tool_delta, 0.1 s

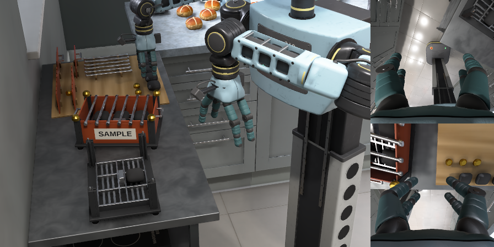R -160 804 1708, 0 100 -1, -20 1 98, 52, tips 19 -34 131, 19 34 131, -19 34 131, -19 -34 131. L 68 663 1085, 0 100 0, -58 0 81, 112, tips 19 66 131, 19 -66 131, -19 -66 131, -19 66 131. Base. Camera 960, -2 51 86, 100 4 0

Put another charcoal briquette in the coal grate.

R483565532499500500501t500501500i500500500m500500500r500500500 L500500500 B500500500
